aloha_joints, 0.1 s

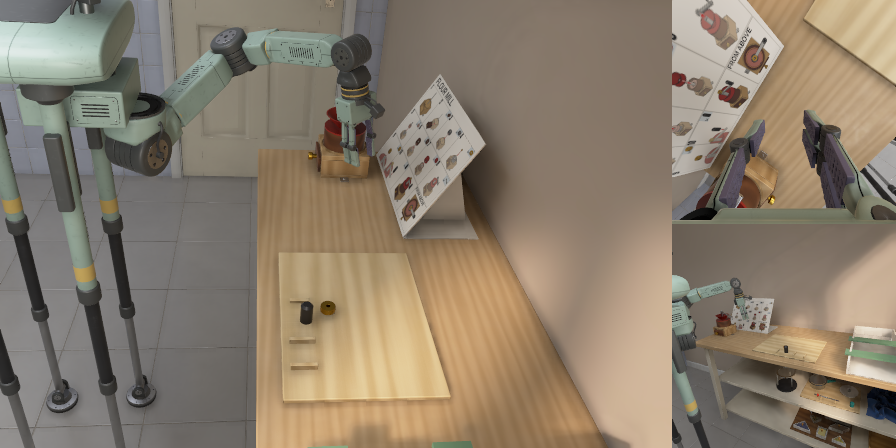R joints -58 111 73 98 72 93 10, 741 18 1023, 19 -5 -98, -82 -56 -13, 48. Torso joints 614. Base. Camera 487 -1272 1710, 13 81 -57, 99 -10 8
[-1.004, 1.942, 1.278, 1.717, 1.254, 1.618, 0.182, 0.40, 0.614, 0.000, 0.000, 0.000]

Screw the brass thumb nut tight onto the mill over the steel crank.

[-0.995, 1.916, 1.254, 1.884, 1.354, 1.484, -0.173, 0.40, 0.615, 0.000, 0.000, 0.000]
